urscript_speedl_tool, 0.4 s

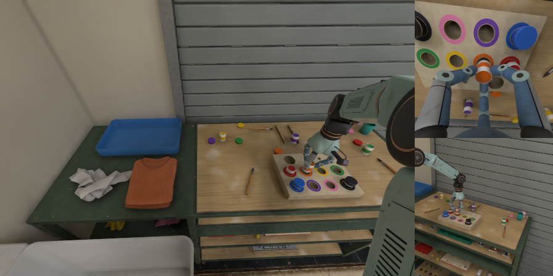R 402 525 414, 0 100 0, -92 0 38, 27, tips 0 -22 146, 19 10 146, -18 11 146. Base. Camera 622, 0 69 73, 100 0 0

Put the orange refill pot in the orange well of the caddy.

speedl(in_tool([0.004, -0.003, 0.008, 0.04, -0.02, 0.00]), a=5)
rq_move(234)
set_thumb([0.000, 0.000, 0.000])
set_index([0.000, 0.000, 0.000])
set_middle([0.000, 0.000, 0.000])
set_base([0.000, 0.000, 0.000])
